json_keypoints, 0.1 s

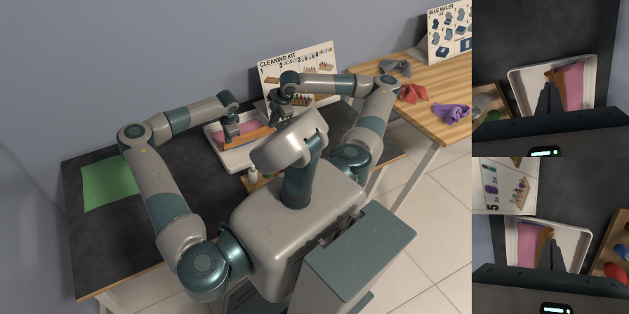R 539 -385 901, 26 3 -96, -95 19 -25, 2. L 581 -177 901, 23 -13 -96, 95 -19 25, 2. Base. Camera -184 315 1810, 55 -38 -75, -60 -80 -4
{"right": {"points": [507.5, -389.2, 1016.7, 549.8, -387.3, 903.9, 528.6, -383.0, 898.2]}, "left": {"points": [553.4, -161.3, 1017.3, 591.4, -179.2, 904.3, 570.1, -174.9, 898.7]}, "base": [0.0, 0.0, 0.000]}

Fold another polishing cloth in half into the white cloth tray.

{"right": {"points": [491.1, -386.2, 999.8, 534.1, -384.4, 887.2, 511.6, -379.9, 881.2]}, "left": {"points": [536.0, -157.6, 999.9, 575.2, -176.1, 887.3, 552.8, -171.6, 881.3]}, "base": [-0.1, -0.1, 0.000]}
